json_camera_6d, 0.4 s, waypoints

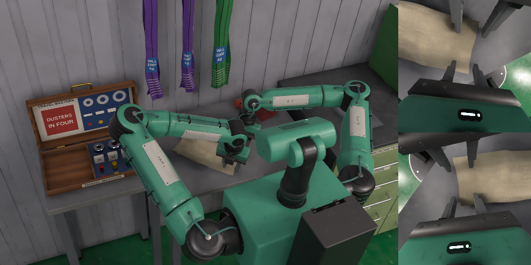R 150 71 1729, -20 91 37, -93 -29 21, 42. L 119 125 1673, 0 60 80, 93 30 -22, 41. Base. Camera 1282, 3 -71 -70
{"right": {"position": [0.150, 0.071, 1.729], "rotation": [-0.304, 0.306, -0.902, -0.932, -0.293, 0.215], "gripper": 0.042}, "left": {"position": [0.119, 0.125, 1.673], "rotation": [0.372, -0.743, 0.557, 0.928, 0.301, -0.219], "gripper": 0.041}, "base": [0.000, 0.000, 0.000]}

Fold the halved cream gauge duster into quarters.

{"right": {"position": [0.149, 0.076, 1.732], "rotation": [-0.299, 0.305, -0.904, -0.934, -0.290, 0.211], "gripper": 0.042}, "left": {"position": [0.118, 0.129, 1.677], "rotation": [0.373, -0.742, 0.558, 0.928, 0.301, -0.220], "gripper": 0.041}, "base": [0.000, 0.000, 0.000]}
